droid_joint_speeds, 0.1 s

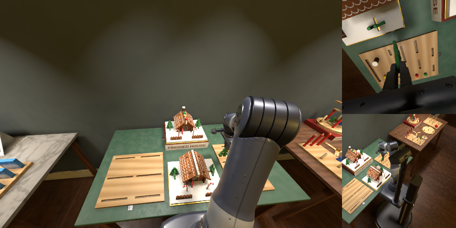R joints 29 31 90 -10 54 -112, 440 -248 202, 0 -17 -99, 100 -2 0, 8. Torso joints 580. Base. Camera 28 143 782, 81 -9 -59, -11 -99 0

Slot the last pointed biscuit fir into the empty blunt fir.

[-0.23, -0.45, 0.63, 0.08, -0.12, 0.13, 0.94, 0.000, 0.000, 0.000, 0.00]
